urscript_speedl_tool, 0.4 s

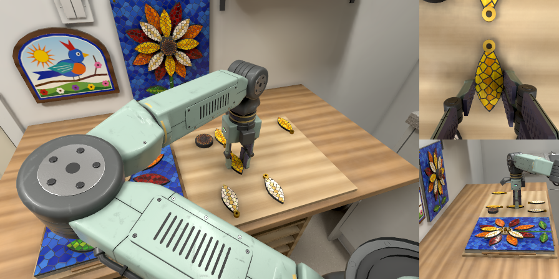R 80 453 442, 0 100 0, 95 0 30, 36. Base. Camera 485, 0 65 76, 100 -1 0

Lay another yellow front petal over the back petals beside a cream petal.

speedl(in_tool([-0.002, -0.018, -0.076, 0.00, 0.00, 0.00]), a=5)
rq_move(192)
set_base([0.000, 0.000, 0.000])
